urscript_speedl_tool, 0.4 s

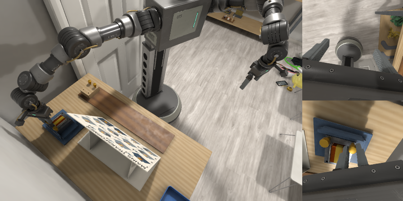R -491 804 404, 0 100 0, -99 0 12, 19. L 559 622 572, 0 100 0, -84 0 -55, 110. Base. Camera 901, 5 82 57, 100 -7 0

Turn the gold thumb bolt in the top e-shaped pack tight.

speedl(in_tool([0.000, 0.000, 0.000, 0.00, 0.00, 2.21]), a=5) # right
rq_move(255) # right
speedl(in_tool([0.000, 0.000, 0.000, 0.00, 0.00, 0.00]), a=5) # left
rq_move(0) # left
set_base([0.000, 0.000, 0.000])
